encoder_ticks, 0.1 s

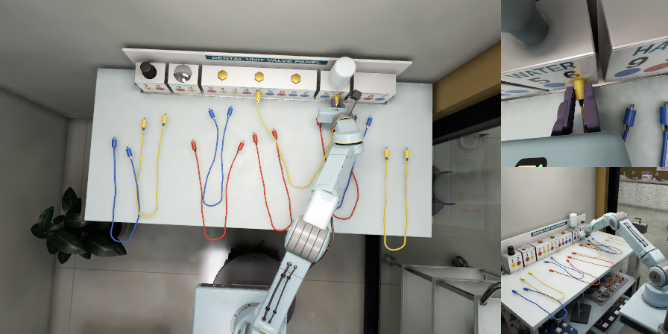R joints 17 57 -9 62 59 29 100, 825 -236 59, 77 2 -64, 1 -100 -1, 13. Torso joints 538. Base. Camera 493 35 1264, 9 1 -100, 5 -100 0
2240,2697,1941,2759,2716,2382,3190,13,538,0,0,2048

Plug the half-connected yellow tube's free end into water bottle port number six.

2244,2695,1947,2762,2717,2384,3179,0,538,0,0,2048
